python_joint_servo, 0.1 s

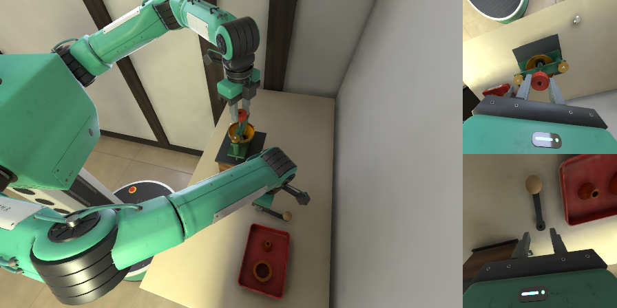R joints 100 14 -119 60 -61 76 57, 723 -102 862, -12 4 -99, -32 -95 0, 42. L joints 109 21 -96 77 107 -94 15, 656 78 1059, -1 0 -100, 66 75 -1, 35. Torso joints 554. Base. Camera 688 -379 1474, -9 60 -80, 100 7 -6
right.servo_j([1.749, 0.238, -2.076, 1.047, -1.065, 1.330, 1.000])
right.gripper.move(0.042)
left.servo_j([1.903, 0.365, -1.681, 1.352, 1.875, -1.649, 0.265])
left.gripper.move(0.035)
torso.move(0.554)
base.move(0.000, 0.000, 0.000)

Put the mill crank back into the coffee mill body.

right.servo_j([1.730, 0.232, -2.087, 1.044, -1.074, 1.311, 1.019])
left.servo_j([1.893, 0.371, -1.706, 1.369, 1.872, -1.616, 0.267])
left.gripper.move(0.025)
torso.move(0.555)
